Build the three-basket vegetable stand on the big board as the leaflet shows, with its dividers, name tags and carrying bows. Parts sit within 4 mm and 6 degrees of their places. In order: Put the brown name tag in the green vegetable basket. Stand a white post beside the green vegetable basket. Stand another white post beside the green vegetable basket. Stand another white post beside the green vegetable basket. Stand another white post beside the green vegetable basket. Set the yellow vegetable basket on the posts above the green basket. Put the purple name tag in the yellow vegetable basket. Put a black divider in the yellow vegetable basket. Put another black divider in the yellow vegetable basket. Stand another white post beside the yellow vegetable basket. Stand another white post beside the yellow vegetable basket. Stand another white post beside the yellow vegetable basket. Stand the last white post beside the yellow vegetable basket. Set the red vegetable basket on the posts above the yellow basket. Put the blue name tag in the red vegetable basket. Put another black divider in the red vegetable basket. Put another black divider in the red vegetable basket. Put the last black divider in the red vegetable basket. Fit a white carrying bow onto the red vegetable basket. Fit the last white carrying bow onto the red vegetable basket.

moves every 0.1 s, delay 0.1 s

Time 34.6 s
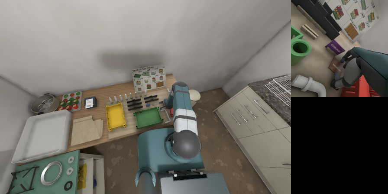C558 R562766390516599501496500600025t517520607i517575607m506543574e556627347 E496558

Rt499502499i500497499m500500499
Rt500504499i501494499m500500497
Rt500505499i501494499
Rm500500497
Rt500506499m500500497
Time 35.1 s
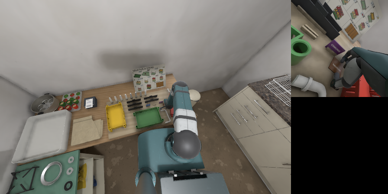C558 R562766390516599501496500600025t516519606i517574607m506544571e556627347 E496558

Rm500500497
Rm500500497
hold
Rm500500497
hold
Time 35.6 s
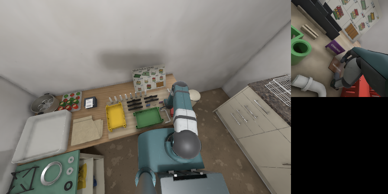C558 R562766390516599501496500600025t516519607i517574607m506544567e556627347 E496558

Rm500500497
hold
hold
R500498499m500501499
R500494499
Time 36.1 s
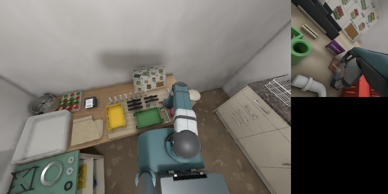C558 R562766390516599501496500600025t516519607i517574607m506544563e556627347 E496558

R500491501
R500491500
R500492500
R500491500
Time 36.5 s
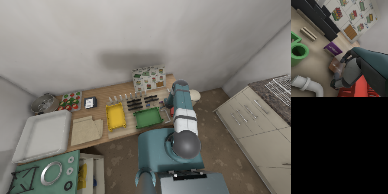C558 R562763390516599501496500600025t516519607i517574608m506545563e556624347 E496558

R500491500
R500492500
R500495500
hold
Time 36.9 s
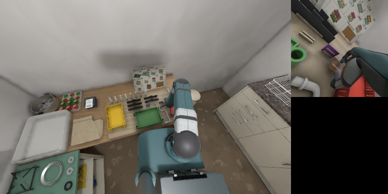C558 R562759390516599501496500600025t516519607i517574608m506545563e556620348 E496558

hold
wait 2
R501492500
R501484500
R501479502
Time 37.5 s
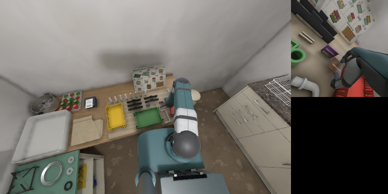C558 R562758390516599501496500600025t516519607i517574608m506545563e556618347 E496558

R504478505500501500500
R511477516500504502500
R519478527500507503500
R525484535501509504500
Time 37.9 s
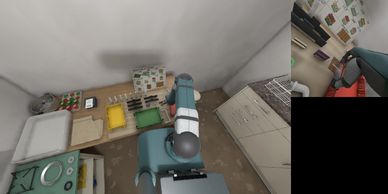C558 R564749393515599500498500600025t516519607i517574608m506545563e557610348 E496558

R528491538501509504500
R528500538501509504500
R525508535501508504500
R518513524501506502500
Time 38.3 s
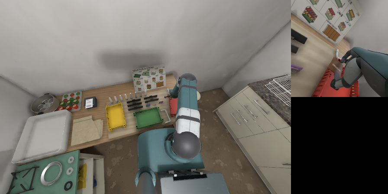C558 R575745409509600500512499599025t516519607i517574608m506545563e562611347 E496558

R510514513501503501500
R504513505
R501510501
R500509499
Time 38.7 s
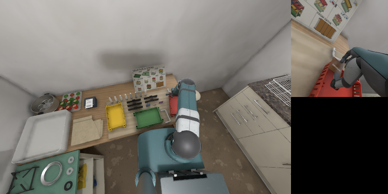C558 R580751416507600500517499598025t516519607i517574608m506545563e564622346 E496558

R500508500
hold
R500501500
hold
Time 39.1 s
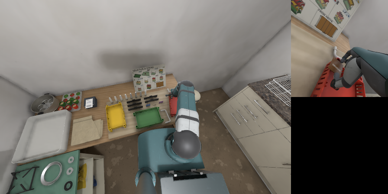C558 R580753416507600500517499598025t516519607i517574608m506545563e564624345 E496558

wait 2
Rt500503499i500497499
Rt500501500i500499500
Rt498498501i500502500
Rt499496502i500504500
Rt500497501i500505501m500500501
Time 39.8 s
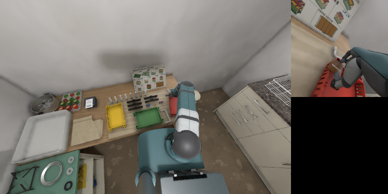C558 R580753416507600500517499598025t516519607i516574608m506545563e564624345 E496558

Ri499503500m500499505
Rt500499499m500498507
Rm500499507
Rm500500506
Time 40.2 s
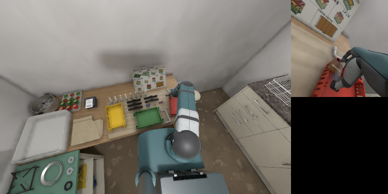C558 R580753416507600500517499598030t516516608i516579608m506543567e564624345 E496558

Rm500501504
R500498500
R500494500m500500501
R500489500m500500501
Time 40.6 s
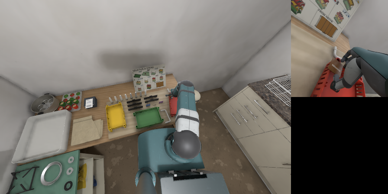C558 R580753416507600500517499598031t515515607i516579608m506544573e564624345 E496558

R500485499
R500483499
R500482500
R500485501
